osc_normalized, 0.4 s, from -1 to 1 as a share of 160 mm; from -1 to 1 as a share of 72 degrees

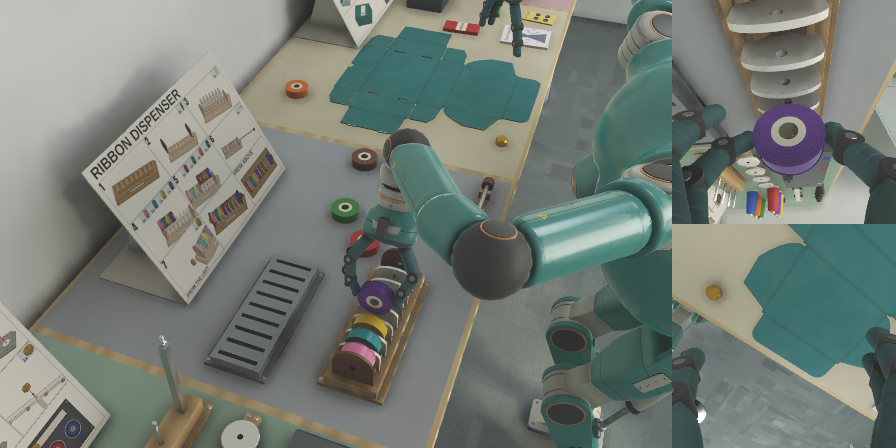R 380 -402 983, 0 0 -100, 57 -82 -1, 126, tips 0 -75 146, 12 74 147, -12 74 147. L 462 339 888, 5 47 -88, -98 21 6, 65, tips 0 40 146, 12 -54 146, -12 -29 146. Base. Camera 284 1079 1750, 23 -69 -68, -95 -31 -1

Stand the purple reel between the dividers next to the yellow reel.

[0.000, 0.000, 0.000, 0.000, 0.000, 0.000, -1.00, 0.000, 0.000, 0.000, 0.000, 0.000, 0.000, 0.000, 0.000, 0.000, 0.000, 0.000, -0.194, 0.000, 0.000, 0.000, 0.22, 0.000, 0.000, 0.000, 0.000, 0.000, 0.000, 0.000, 0.000, 0.000, 0.000, 0.000, 0.000]
